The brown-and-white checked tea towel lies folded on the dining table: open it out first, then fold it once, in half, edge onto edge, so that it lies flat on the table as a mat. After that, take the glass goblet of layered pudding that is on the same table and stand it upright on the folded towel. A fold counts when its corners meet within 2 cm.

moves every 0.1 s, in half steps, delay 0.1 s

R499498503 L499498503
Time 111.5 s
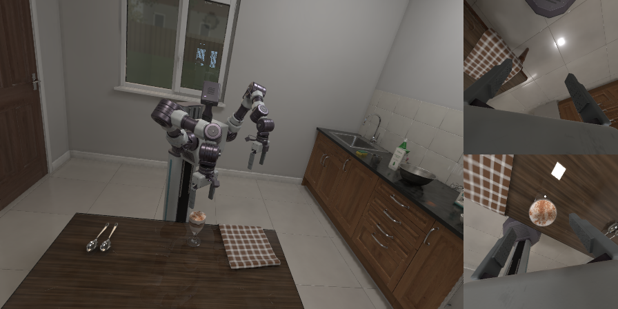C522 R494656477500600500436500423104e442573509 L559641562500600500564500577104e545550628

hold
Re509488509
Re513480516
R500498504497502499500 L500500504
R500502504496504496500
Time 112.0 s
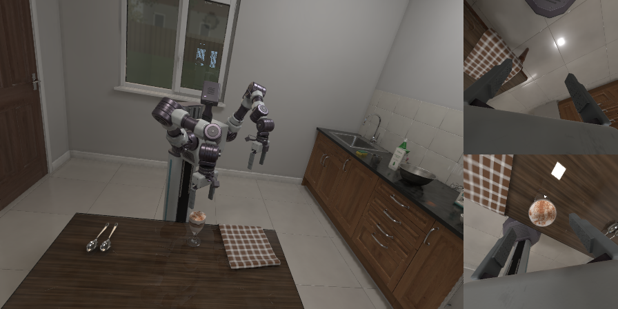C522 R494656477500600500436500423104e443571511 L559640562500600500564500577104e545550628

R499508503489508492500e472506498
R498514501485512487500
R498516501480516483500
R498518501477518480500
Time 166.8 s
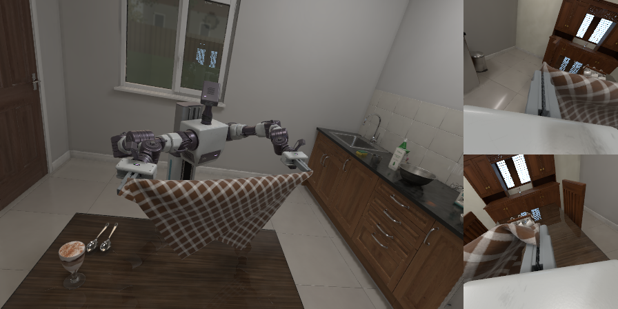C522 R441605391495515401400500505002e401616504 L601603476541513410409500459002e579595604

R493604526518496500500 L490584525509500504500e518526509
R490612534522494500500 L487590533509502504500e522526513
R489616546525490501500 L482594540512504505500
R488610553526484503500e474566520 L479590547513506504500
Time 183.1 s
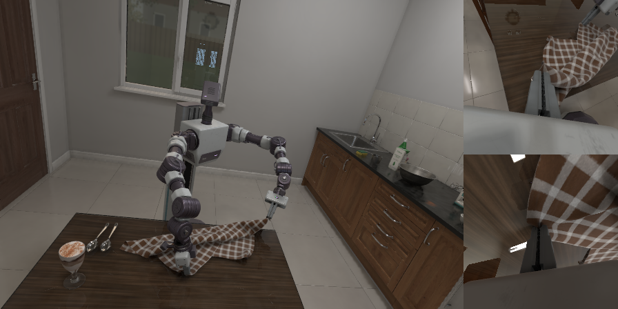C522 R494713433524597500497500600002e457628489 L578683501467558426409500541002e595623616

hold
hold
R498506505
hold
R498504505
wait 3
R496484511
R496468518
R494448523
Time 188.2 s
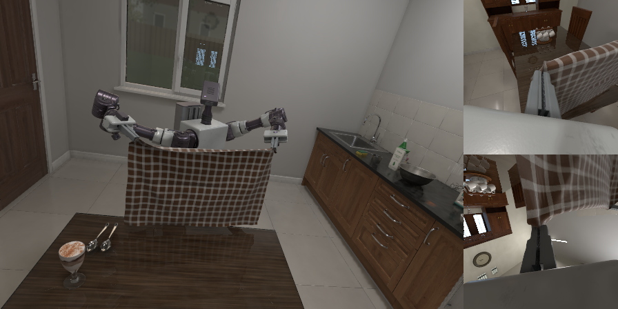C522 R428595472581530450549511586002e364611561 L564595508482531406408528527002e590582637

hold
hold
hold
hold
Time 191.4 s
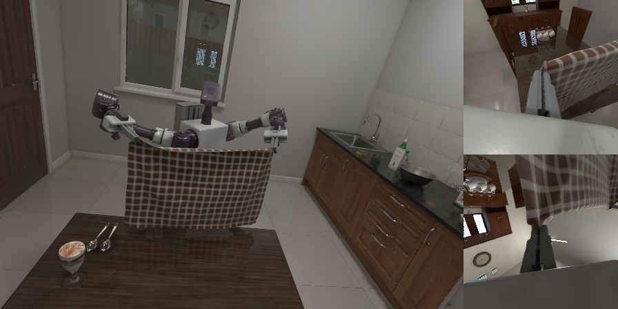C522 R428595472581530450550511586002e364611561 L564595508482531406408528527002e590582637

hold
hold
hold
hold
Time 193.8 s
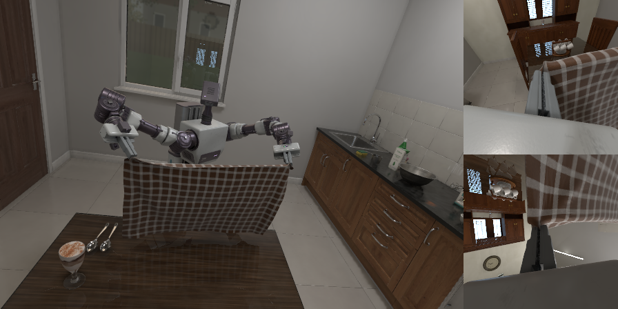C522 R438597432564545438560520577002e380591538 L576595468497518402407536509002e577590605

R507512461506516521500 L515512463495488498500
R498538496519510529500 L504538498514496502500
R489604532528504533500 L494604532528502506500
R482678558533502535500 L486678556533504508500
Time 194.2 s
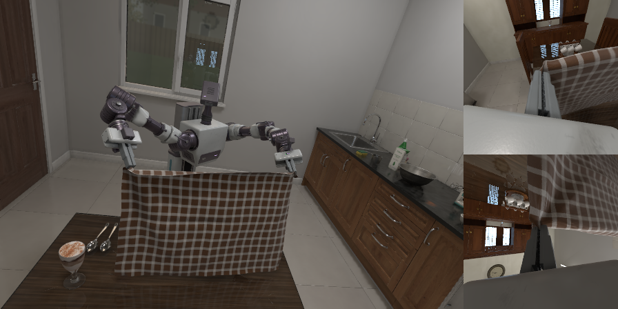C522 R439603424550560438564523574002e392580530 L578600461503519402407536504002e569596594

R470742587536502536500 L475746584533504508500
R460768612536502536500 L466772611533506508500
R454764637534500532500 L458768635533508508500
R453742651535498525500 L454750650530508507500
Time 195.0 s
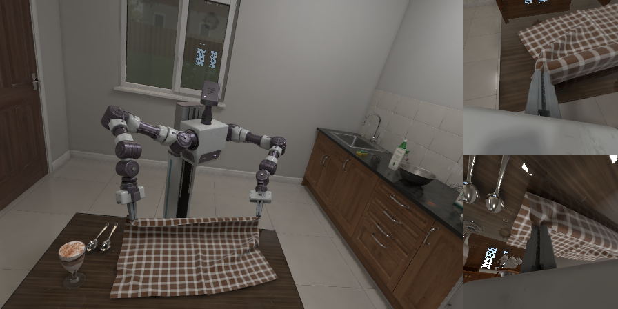C522 R426691472521595477556507582002e379597535 L566689507493557418406523524002e596624618

R459572623532500515500 L462578622522506504500
R463546614526500512500 L465550614516506501500
R468526601521502507500e490494516 L471530602511506499500e514498547
R471520593519502506500 L473524594508506498500
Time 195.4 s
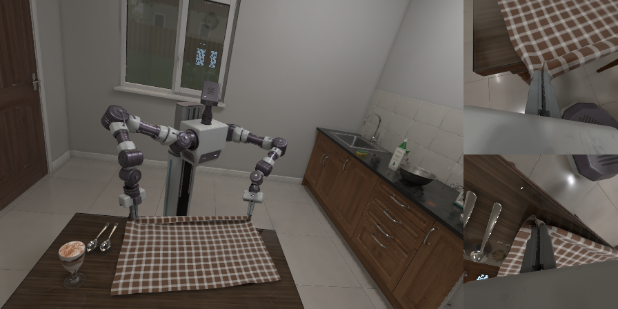C522 R419705495513599497556495583002e379596535 L559703530489567427407519531002e601629628

R474518582518502504500 L474520582508506498500
R479514571518502504500 L478516572510506497500
R485508550513500504500 L485510550
R493502526508500503500
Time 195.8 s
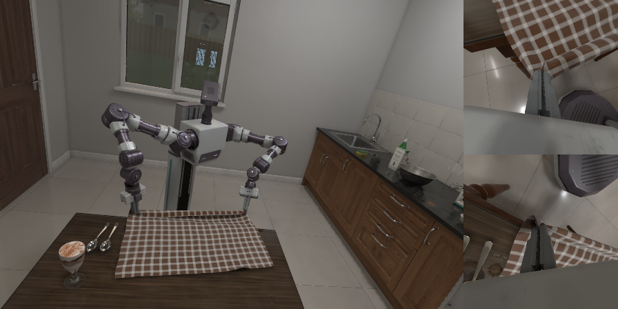C522 R415709511510599509558486580002e378595538 L555707546488571431408518535002e603628636

hold
hold
L499498503
L499498503500502500500
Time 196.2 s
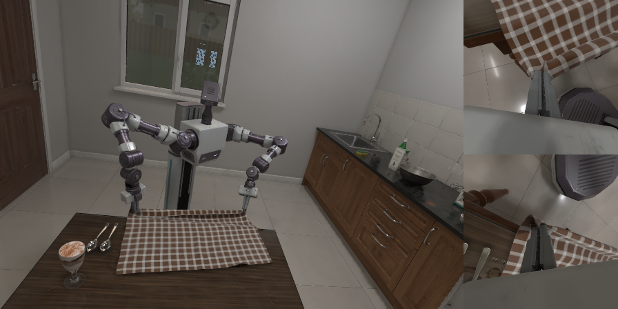C522 R415709513509599512558485580002e378595538 L555708547488572432408518536002e604628637

hold
R500500500
R499500498
hold
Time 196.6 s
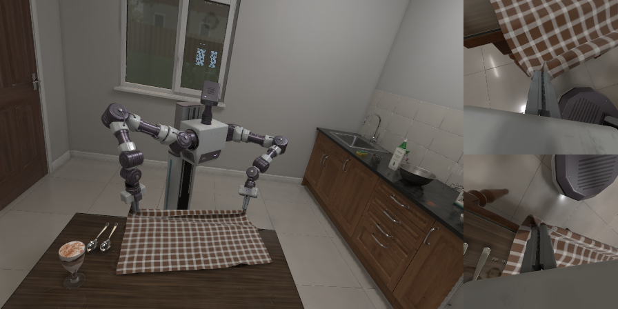C522 R415709512509599511558485580002e378595537 L555708547487572432409518536002e604628638

hold
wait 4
R495500521501500502500 L496500515499500498500
R491502536504500503500 L495502525496500496500
R488502539505500502500 L494502528493500495500
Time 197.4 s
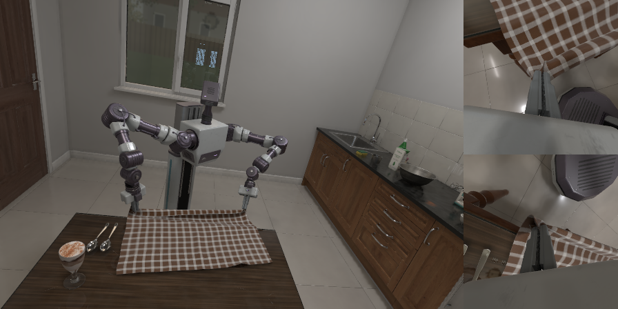C522 R414710514509599512558485580002e378595538 L554708548487572432409519536002e604628638

R491496531505502502500 L496498522490500494500
R494484514502502504500 L497484508487500491500
R497468499497502504500 L503468496482500491500
R502446486494500505500 L504444482479500490500e504500516
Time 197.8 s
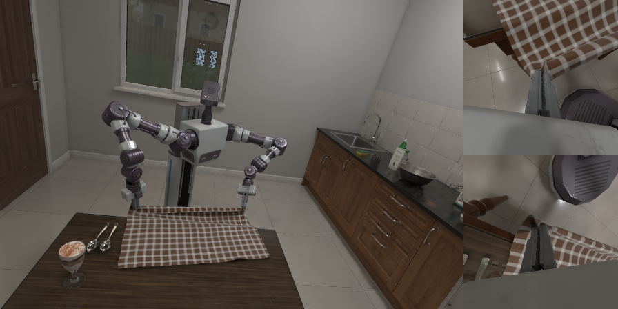C522 R413708519507599514559484579002e378593539 L553707551491567426410526535002e605633643

R505426475494502505500 L507424474477502489500e503480510
R509412460494502505500 L511406459478502487500e501464493
R513404445493502504500 L514398448479500488500e500456482
R515404432485500510500 L517398436479498488500e496458470
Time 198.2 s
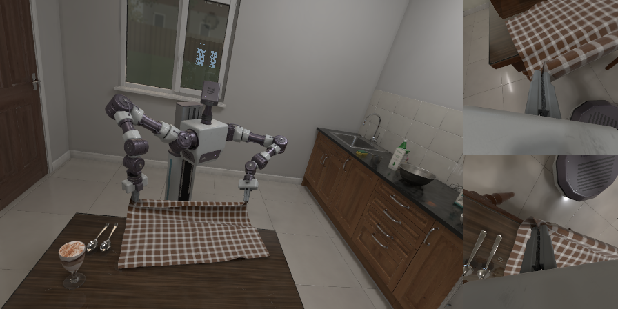C522 R414693512504599510560490579002e380585543 L555691545495556417412537531002e605630645

R516408425478502513500 L521404429479496488500e493460463
R519416417473502518500 L521412422478496487500e490468458
R520424410471502519500 L523422417478496487500
R521434400470500517500 L527430406478496487500
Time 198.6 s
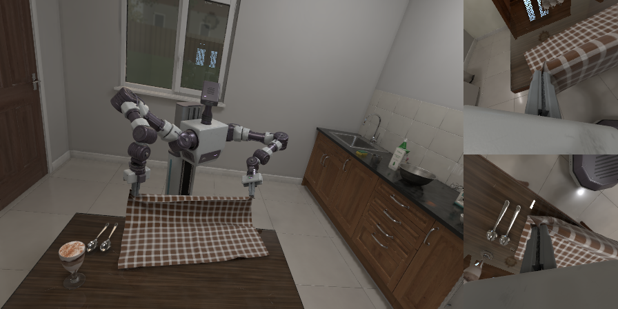C522 R417676497494600495561508579002e387576544 L559673529500543410415548522002e603622639

R525448394470500517500 L529446398479496488500
R526474391472502516500 L530474395487492491500
R526502391474502515500 L531504397496488493500e470510417
R523534394474502515500 L530536400502486495500e462520407
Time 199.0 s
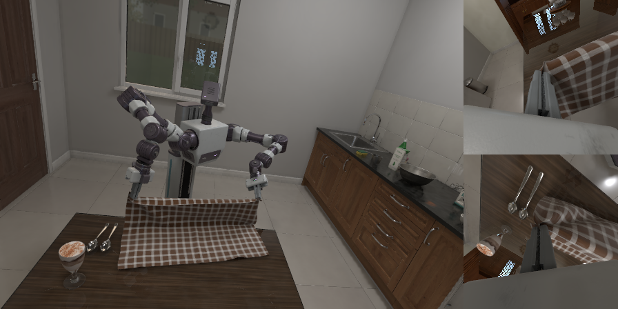C522 R422667475482596477560529575002e398571535 L564664508507532406418556513002e600623627

R522556402474500515500 L528560408502486495500
R522572411474500515500 L528576417502486495500
R521576416473500513500 L527582424503486496500
R521578420472500512500 L526584427509486500500
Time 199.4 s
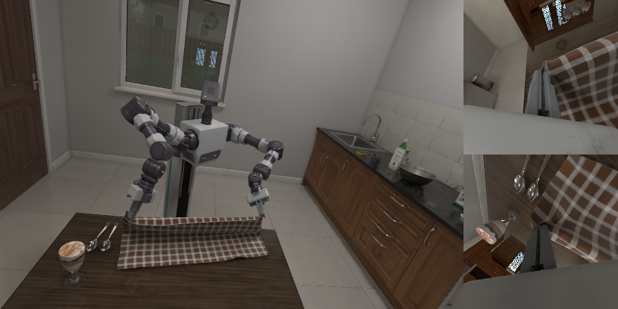C522 R426679455471588462556547568002e409578517 L569676489516533407419558507002e592629610

R519578421471498510500 L525586429514484502500
R519572426471496510500 L524578432518482504500
R515562432470496511500 L521570440518482504500
R511544445470496511500 L520552454518480504500
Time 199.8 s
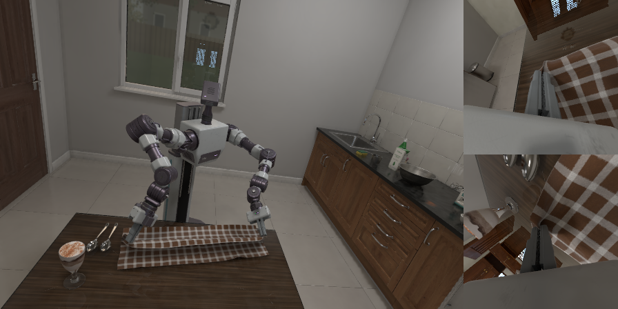C522 R430694439465577447551563559002e420591503 L573692474525542413418557504002e579639596

R509528460471498510500 L516538470517482503500
R504510480480498505500 L508520489513486503500
R500502496
L501498506500498500500
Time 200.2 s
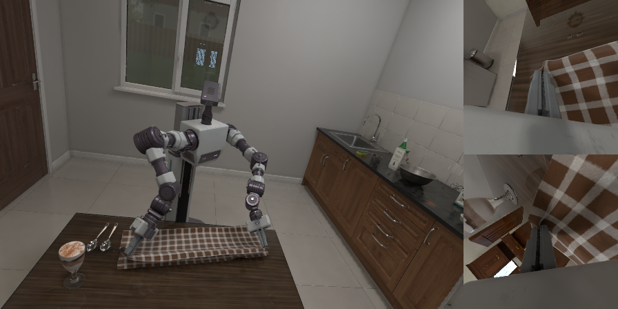C522 R431700431462566435546574548002e430600496 L575699467532551420416555501002e566642585

hold
hold
hold
hold
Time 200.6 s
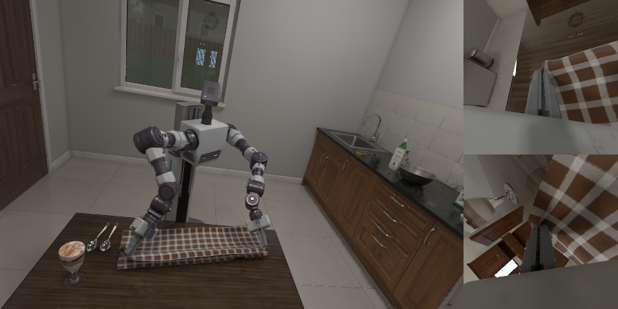C522 R431700431462566435546574548002e430600496 L575699468532551420416555501002e566643585

hold
hold
R497476508504504494500 L500474509
R496454515506506486500 L498452514497502499500
R494430523508508480500 L496426522497504499500
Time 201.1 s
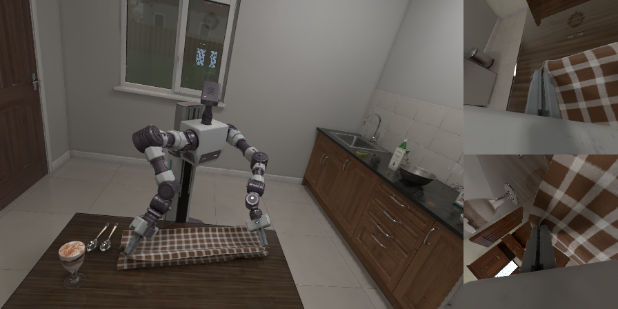C522 R431697432463568437549572549002e429599497 L575697468532551420416555501002e566642586

R491420527508510480500 L493418526497504499500
R492408529508510480500 L492404529498504501500
R491400531508510480500 L491398531498504501500
R490390534510510479500 L490388534497504499500
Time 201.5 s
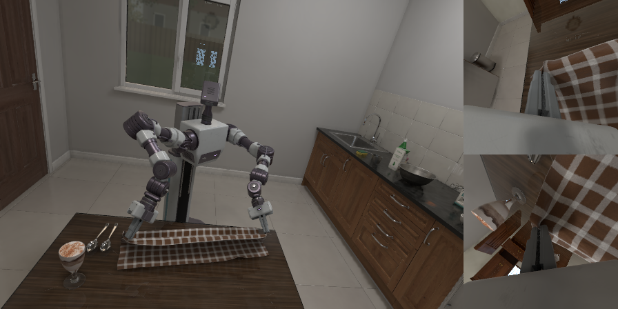C522 R430682437470576442562562549002e416589505 L574681473530549418417555503002e574633590

R487382538511512481500 L489382537497504499500
R486380543511512481500 L488376539497504499500
R487376545509512482500 L487374542498504501500
R486376547509512482500 L485374546498504501500
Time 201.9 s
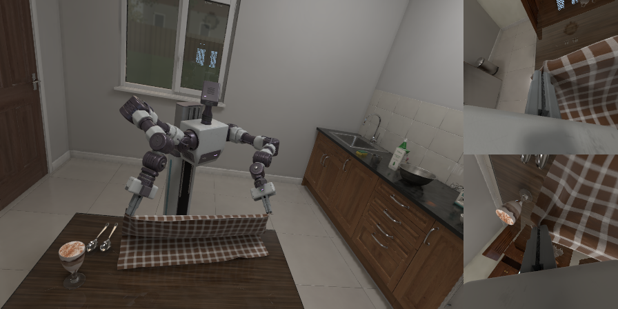C522 R429659444477583449573549548002e407578519 L572658480527548417417556504002e580619596

R487378549509510482500 L484376548497504499500
R489380550504502476500 L485378550496506500500
R489380550495492467500 L483380551494508501500
R489386550490486462500 L481386552493510499500
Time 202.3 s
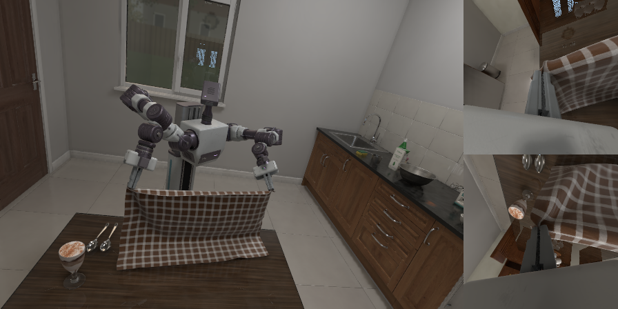C522 R427636453488587453581536546002e401569533 L570634489524546415417555506002e583605603

R487390551487484462500 L480390550490510498500
R491398549487486462500 L484400548491510500500
R494404546486486462500 L487406547491510500500
R495410543486486462500 L487412545491510500500
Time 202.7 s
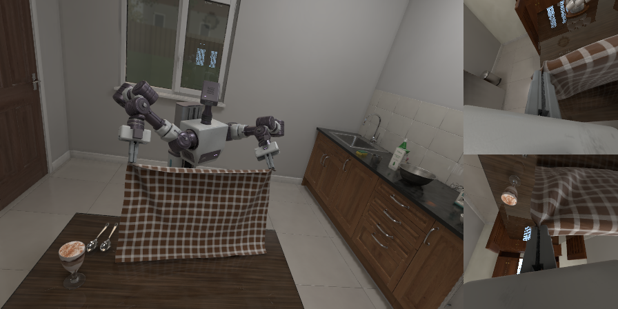C522 R425615462516582445583519552002e386572551 L567613499518541410417556509002e585595612

R494414541485486461500 L486418543490510498500
R495432534485486461500 L487434533490508498500
R496450524485486465500 L492454524493508499500
R499474512489490479500 L495474512496506500500
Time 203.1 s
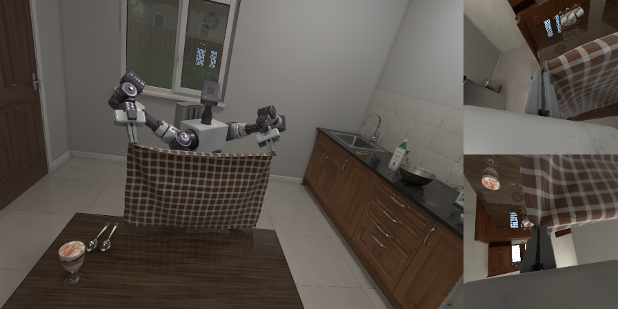C522 R424600470542567439581504559002e376582561 L564598506513535407419557510002e587590621

L500490504
hold
hold
hold
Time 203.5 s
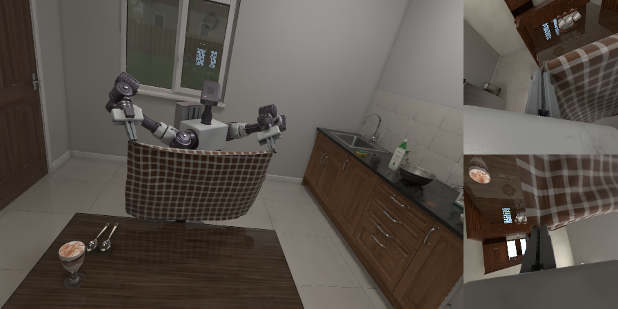C522 R425598470547563438579501561002e372588562 L564597506511534407419557511002e588589623

hold
hold
R497498504 L497498504
R498498505
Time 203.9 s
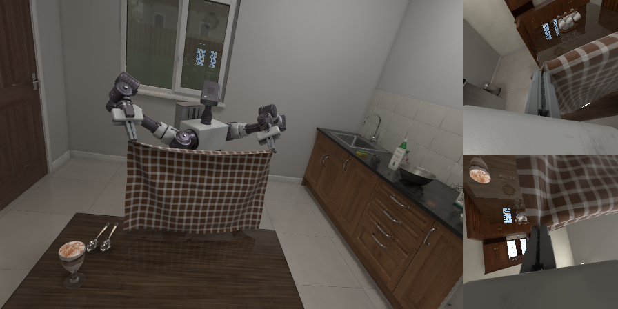C522 R424598470547563438579501561002e372588562 L564596507511534406419557511002e588589622

hold
hold
hold
hold
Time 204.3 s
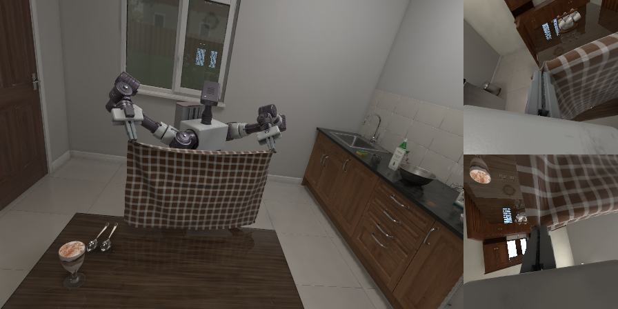C522 R424598470547563438579501561002e372588563 L564596507511534406419557511002e588589622

hold
hold
hold
hold
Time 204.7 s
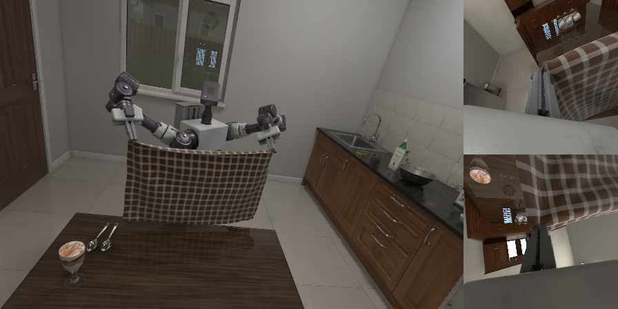C522 R424598470547563438579501561002e372588563 L564596507511534407419557511002e588589622

hold
hold
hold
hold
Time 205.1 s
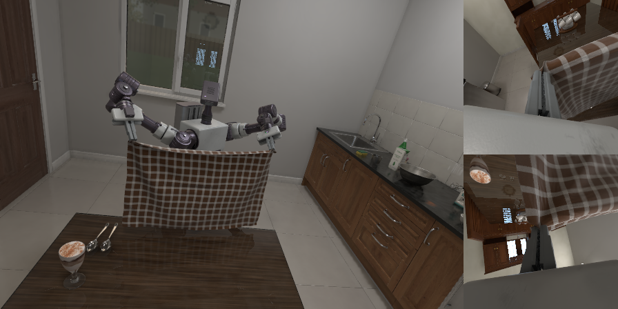C522 R424598470547563438579501561002e372588563 L564596507511534407419557511002e588589622

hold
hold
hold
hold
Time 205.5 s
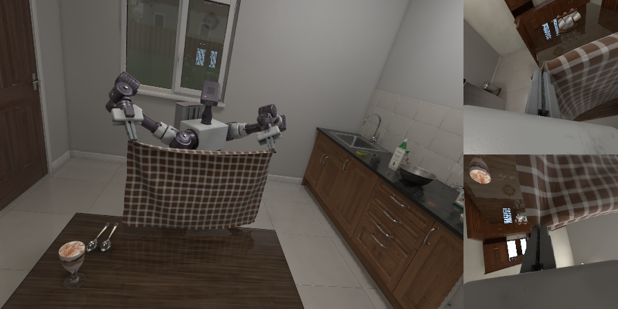C522 R424598470547563438579501561002e372588563 L564596507511534407419557511002e588589622

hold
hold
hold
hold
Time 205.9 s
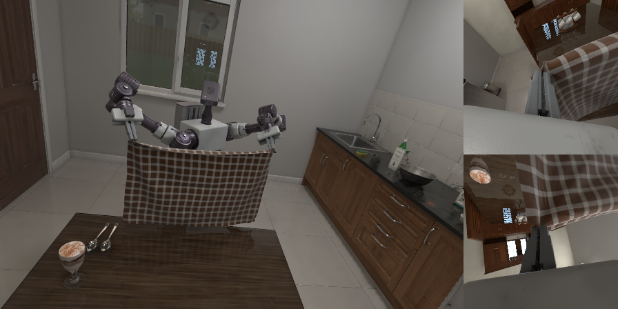C522 R424598470547563438579501561002e372588563 L564596507511534407419557511002e588589622

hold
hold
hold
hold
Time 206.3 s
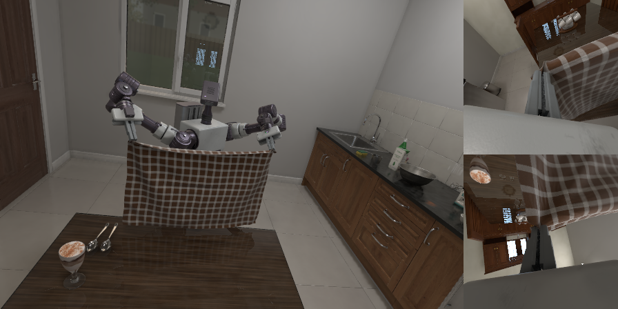C522 R424598470547563438579501561002e372588563 L564596507511534407419557511002e588589622

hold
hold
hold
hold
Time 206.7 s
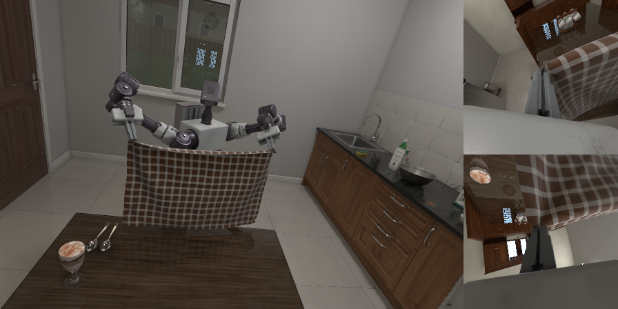C522 R424598470547563438579501561002e372588563 L564596507511534407419557511002e588589622

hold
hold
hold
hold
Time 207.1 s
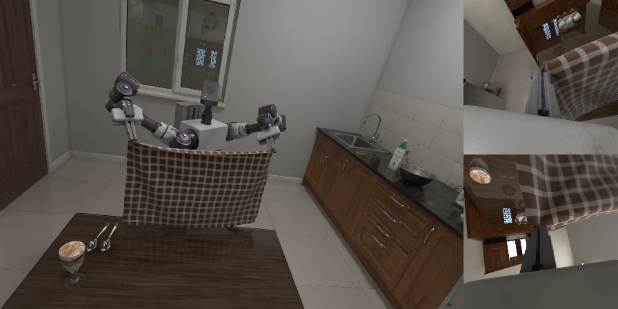C522 R424598470547563438579501561002e372588563 L564596507511534407419557511002e588589622

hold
R511496463496504504500 L512496465490498498500
R524496419495508512500 L523494421481494498500
R540500370493508517500 L540498370476494501500
R548502346493508517500 L548500346476494501500
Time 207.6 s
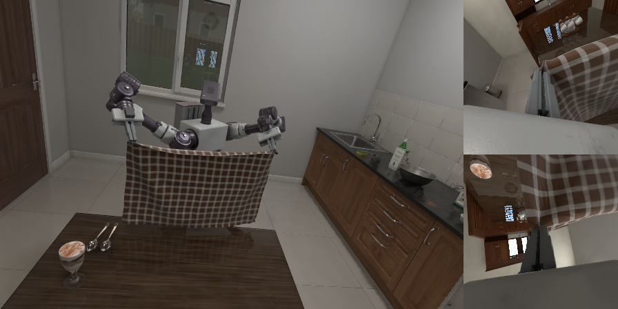C522 R426597463544563436580505559002e375584558 L565595500512528405419558507002e587592618

R546500345492508515500 L549498348478494500500
R538496360491508513500 L544494364479494497500
R529494387489506514500 L536490388479496497500
R522492415487508515500 L527488415477496498500
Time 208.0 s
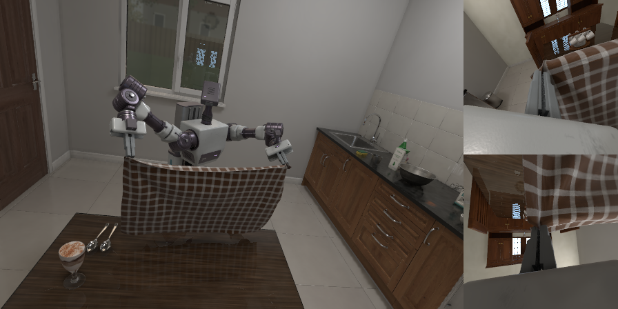C522 R434599432533566432582516555002e392574538 L574596469515516402418557497002e577600599

R514504448496506520500 L518502451482498500500
R504528485510504529500 L506530486497502504500
R494578519524502535500 L498580519513508507500
R484648548529502535500 L489648546518510509500
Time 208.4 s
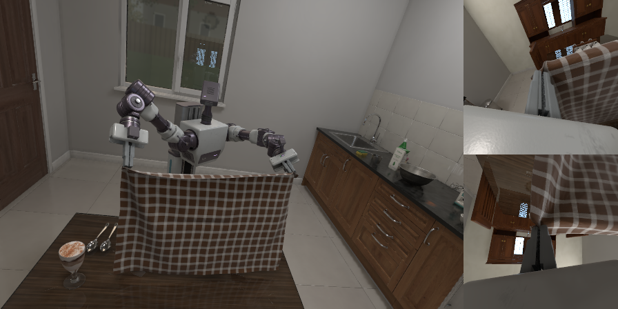C522 R437601419521569431581527552002e407568529 L577598456516507401418556491002e569606590

R474710573530502534500 L479710569520512508500
R463750601530502534500 L467750595520512508500
R458756622530502534500 L461758618520512508500
R456740640531500527500 L457750638520510508500
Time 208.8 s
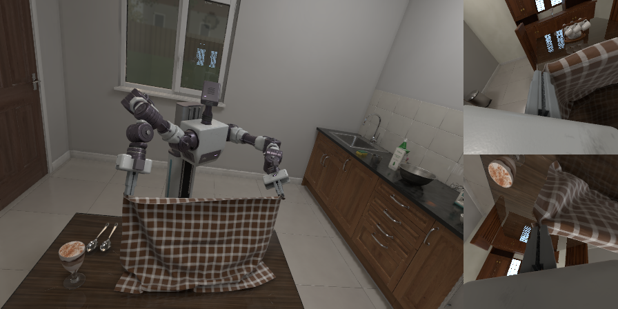C522 R433639432502585447574534558002e404573526 L574635468508520402415552504002e584624600

R456716649534498519500 L456726645521506505500
R456684649534498514500 L455692643521504505500
R455656643535500516500 L455662639520504504500
R459620637535500516500 L459628632520504504500e518550580
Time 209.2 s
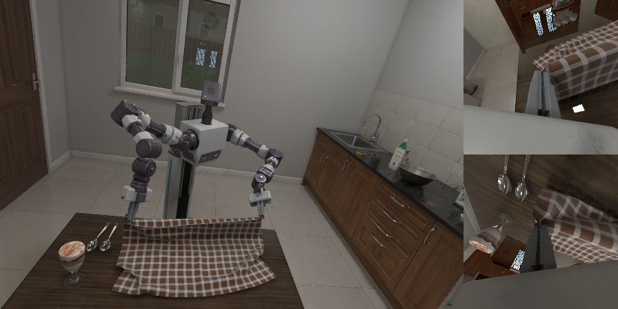C522 R425684460489594468569531566002e395586522 L567680496503534406413548515002e595647620

R463588628534500514500 L462598624520504504500e516530572
R466556615529500508500 L467562613514502502500e513518567
R469536603522500504500 L469540603509502500500
R471522590517502503500 L473526589506500499500
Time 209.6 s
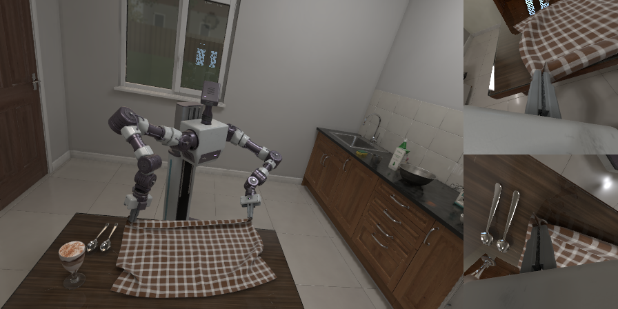C522 R418704486481598489567521571002e395592518 L560701520500545411413544522002e599655636

R474520582517502503500 L476524581506500499500
R481514570516502501500 L480518568
R486510556516500501500 L484512553504500500500
R490504534 L491506531
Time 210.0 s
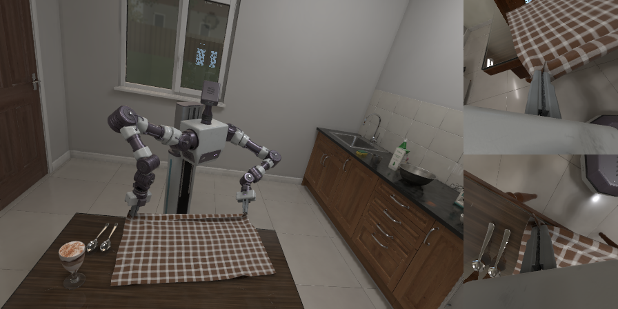C522 R413708503479598501567514573002e394591520 L555706537500548412413544524002e600659647

R496500513504500500500
hold
R500498500
L499498503
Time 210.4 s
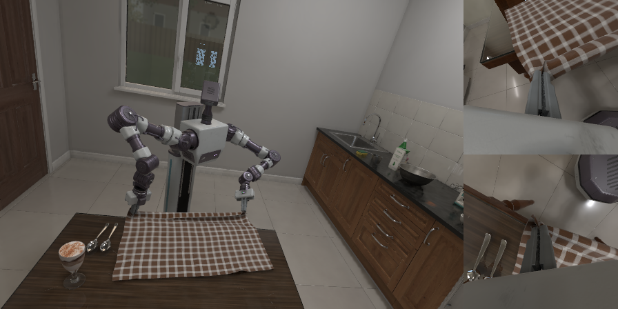C522 R412709507480598505567510573002e393591520 L554707541501549413413543524002e600660650

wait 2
R501498502 L501500502
hold
R501500502
L501498502
